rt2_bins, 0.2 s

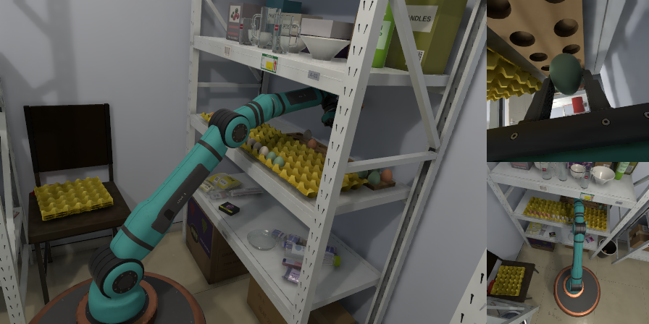R 361 -892 999, -68 -19 -71, 27 -96 0, 40. Base. Camera -827 -140 1410, 89 -24 -39, -22 -97 10

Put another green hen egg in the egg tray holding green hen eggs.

0 111 158 130 128 128 128 166 128 128 128
